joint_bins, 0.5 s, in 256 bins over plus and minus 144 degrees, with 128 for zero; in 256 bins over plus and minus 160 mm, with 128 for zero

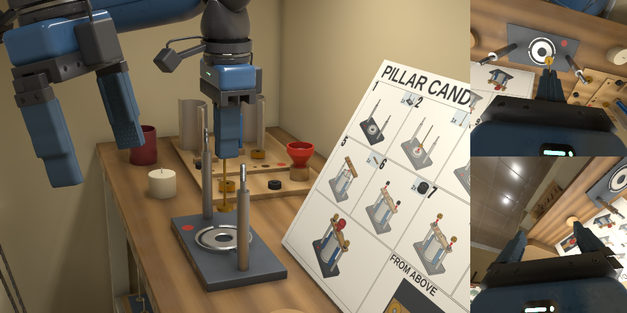R joints 23 -14 139 0 -110 7, 342 -327 1082, 23 -10 -97, 49 87 3, 94. L joints -34 24 77 0 -102 47, 492 -67 997, -1 1 -100, -21 98 1, 3. Torso joints 845. Base. Camera 395 -861 1254, 13 94 -32, 99 -14 0

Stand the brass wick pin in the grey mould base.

128 128 128 128 128 128 255 126 128 124 128 131 129 0 128 128 128 128
